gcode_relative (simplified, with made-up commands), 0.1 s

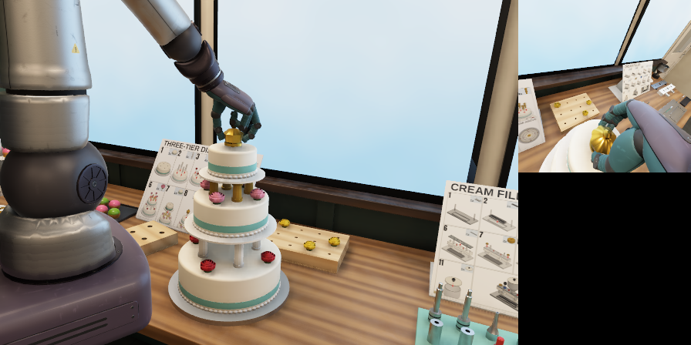R 451 202 1188, 13 28 -95, 90 -43 -1, 37, tips 15 21 124, 24 72 125, 6 73 125, -10 42 56, -22 42 51. Base. Camera -14 -501 1343, 59 76 -28, 80 -60 4

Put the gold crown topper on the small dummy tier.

G91 G1 X-0.4 Y0.0 Z-0.4 A0.0 B0.0 C0.0 S21.9
